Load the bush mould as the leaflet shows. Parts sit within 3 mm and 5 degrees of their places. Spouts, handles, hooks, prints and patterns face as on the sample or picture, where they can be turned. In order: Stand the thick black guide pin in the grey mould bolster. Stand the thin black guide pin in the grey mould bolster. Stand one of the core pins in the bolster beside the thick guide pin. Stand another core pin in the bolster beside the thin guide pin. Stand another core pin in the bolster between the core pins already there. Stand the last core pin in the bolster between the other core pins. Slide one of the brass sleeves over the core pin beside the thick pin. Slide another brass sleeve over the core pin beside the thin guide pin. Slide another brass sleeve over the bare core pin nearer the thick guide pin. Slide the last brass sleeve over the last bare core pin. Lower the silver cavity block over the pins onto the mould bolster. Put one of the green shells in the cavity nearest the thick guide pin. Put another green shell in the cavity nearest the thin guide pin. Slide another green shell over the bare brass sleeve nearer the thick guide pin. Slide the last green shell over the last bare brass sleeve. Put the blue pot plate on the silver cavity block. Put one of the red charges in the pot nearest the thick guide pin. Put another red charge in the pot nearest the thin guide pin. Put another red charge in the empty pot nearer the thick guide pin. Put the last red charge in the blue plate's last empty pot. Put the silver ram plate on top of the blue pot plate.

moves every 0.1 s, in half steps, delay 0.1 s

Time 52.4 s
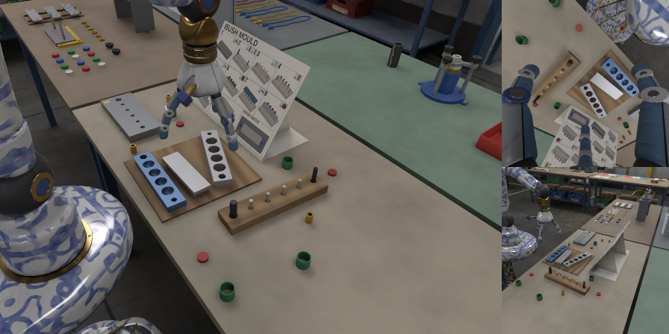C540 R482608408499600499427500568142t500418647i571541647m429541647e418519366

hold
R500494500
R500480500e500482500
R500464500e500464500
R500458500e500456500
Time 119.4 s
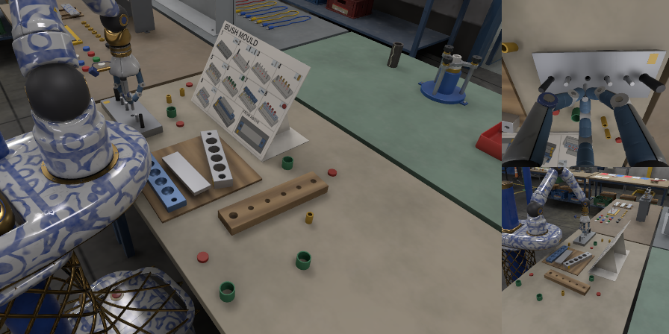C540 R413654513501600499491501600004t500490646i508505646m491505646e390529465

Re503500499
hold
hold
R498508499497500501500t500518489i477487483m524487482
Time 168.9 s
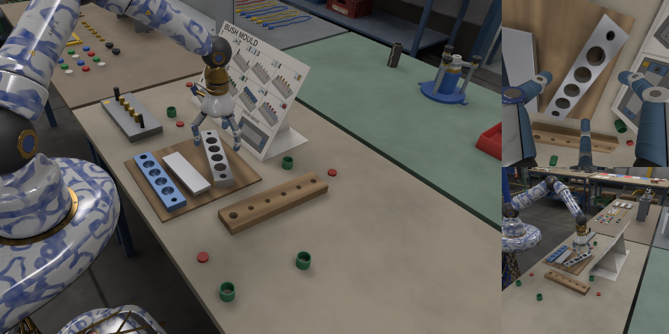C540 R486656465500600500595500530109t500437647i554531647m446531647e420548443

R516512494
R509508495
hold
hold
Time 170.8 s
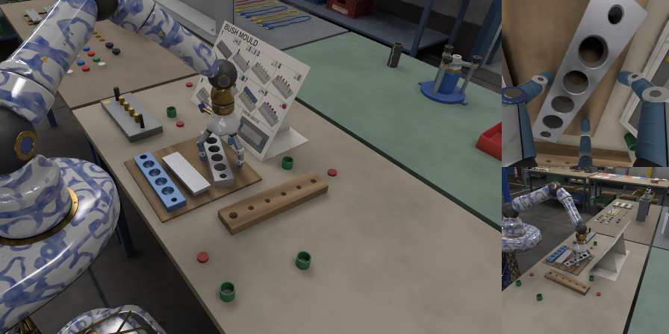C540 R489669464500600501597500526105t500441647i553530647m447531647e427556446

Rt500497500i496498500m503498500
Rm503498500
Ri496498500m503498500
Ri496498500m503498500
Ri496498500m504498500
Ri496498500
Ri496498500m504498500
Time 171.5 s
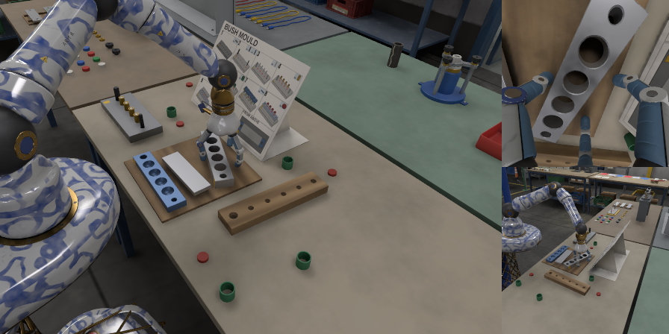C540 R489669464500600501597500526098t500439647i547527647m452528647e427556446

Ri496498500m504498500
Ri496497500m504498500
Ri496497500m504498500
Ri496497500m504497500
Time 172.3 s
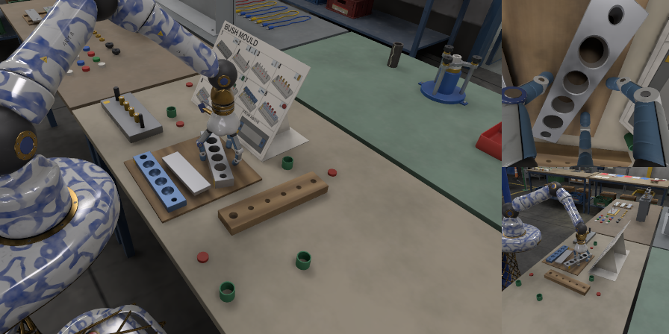C540 R489669464500600501597500526083t500439647i537521647m462522647e427556446

Ri495497500m505497500
Ri495497500m505497500
Ri495497500m505497500
Ri495497500m505497500
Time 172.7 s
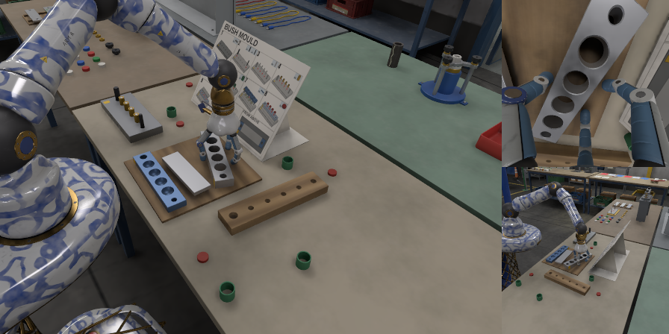C540 R489669464500600501597500526074t500439647i531518647m467519647e427556446

Ri495497500m505497500
Ri495497500m505497500
Ri495497500m506497500
Ri495497500m506497500
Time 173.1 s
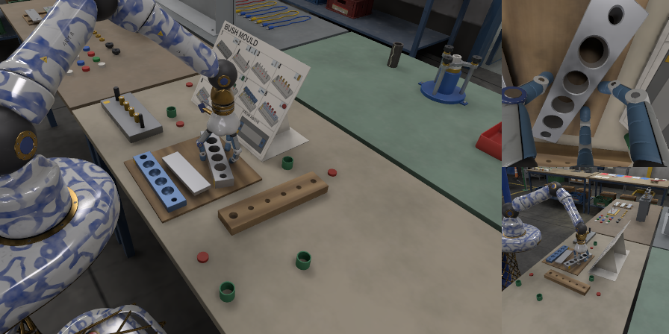C540 R489669464500600501597500526065t500439647i525515647m473515647e427556446

Ri495497500m506497500
Ri495497500m506497500
Ri495497499m506497499
Ri495497499m506497499
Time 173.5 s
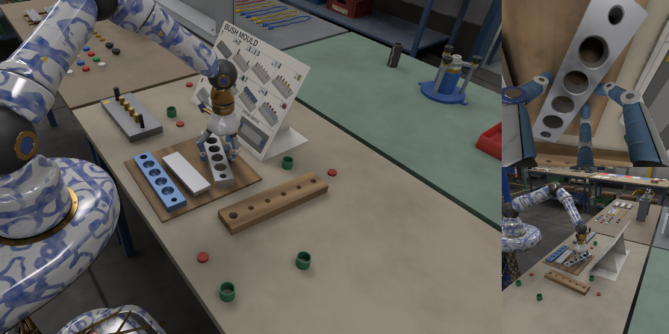C540 R489669464500600501597500526057t500439647i520512647m479512647e427556446

Ri495497500m505497500
Rm504497500
Ri496498500m504497500
Ri495497500m505497500
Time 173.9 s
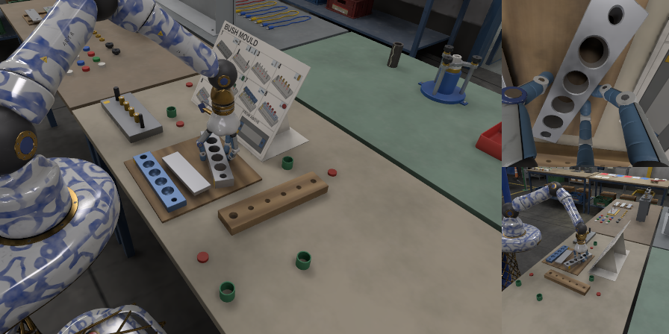C540 R489669464500600501597500526048t500439647i515509647m485509647e427556446

Ri499499500m505497500
Rm505496499
Ri501500499m506496499
Rm506495499
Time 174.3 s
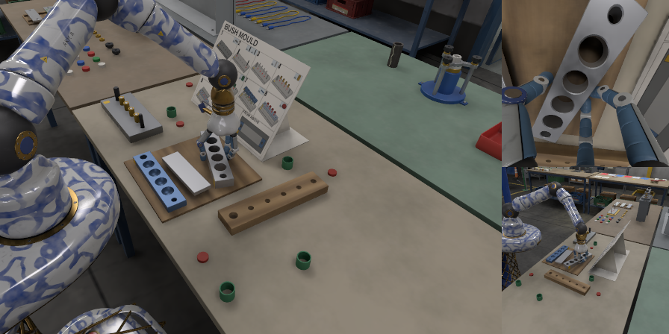C540 R489669464500600501597500526043t500439647i512508647m489507648e427556446

Rt500503500i499499500m504496499
Rt500515499i487492493m512491491
Rt500529496i473484480m526483477
Rt500542490i464478465m536476460
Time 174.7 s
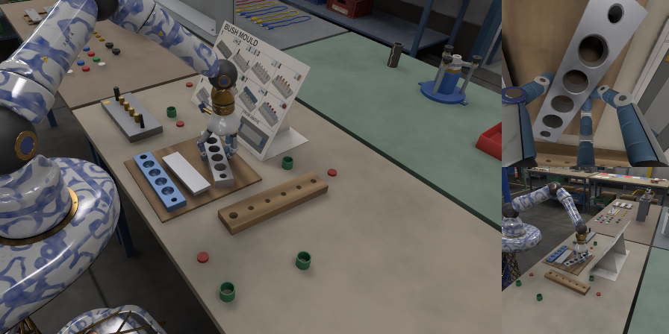C540 R489669464500600501597500526037t500442647i510507646m494506647e427556446

Rt500544488i465477463m536475457
Rt500545488i466477463m535475460
Rt500544488m535475459
Rm535475458
R500494500
R500490500
R500484500e490496502
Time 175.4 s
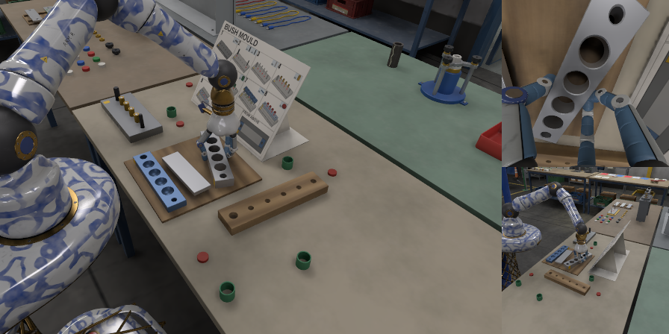C540 R488669464500600501597500526030t500445646i505507644m498506645e427556446

R500480500
R498476499
R501474498
R501478498
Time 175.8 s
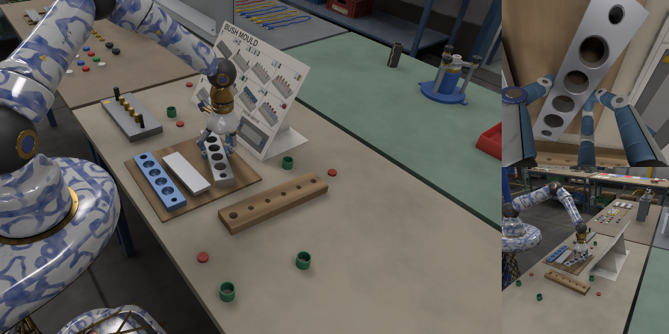C540 R488668465501600501597499526031t500445646i505507644m498506645e425556446

R498474499
R498476499
hold
hold
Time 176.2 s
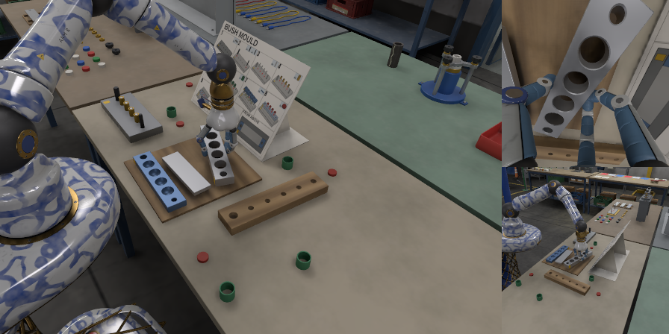C540 R489665465501600501597499526030t500445646i505507644m497506646e424554446

R498482499
R498472499
R499460497498500504500
R496454498
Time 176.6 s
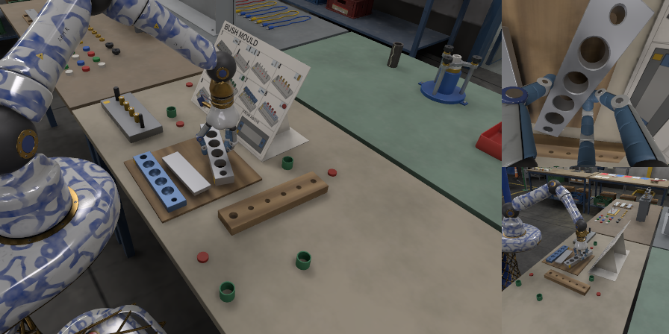C540 R489664465501600501597499526030t500445646i504507644m498506646e424553445

R490450502500494504500
R484452506500488504500
R478460509499476502500
R472470511499468502500
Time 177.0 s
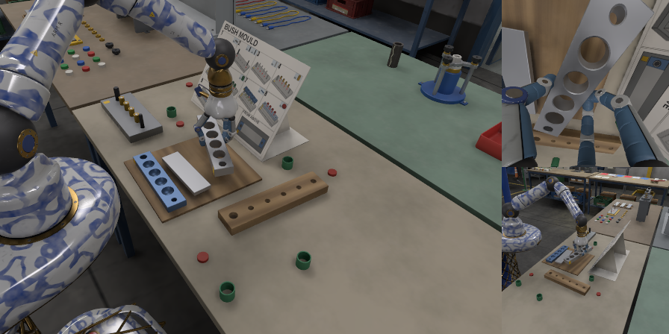C540 R487656465500600501596499529030t500445646i504507644m498506646e421548443

R470476512498464504500
R472480511498464504500e486492498
R472480513499464502500e484492497
R472480513499464502500e488486492
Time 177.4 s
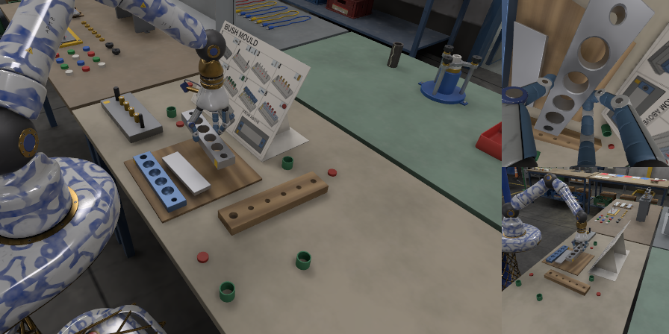C540 R481652468500600501584500554030t500445646i504507644m498506646e418544442

R472480513499464502500e493486492
R472480513498464504500e493486492
R472480513498464504500m536475456e493488492
R472480513498464504500e491488491
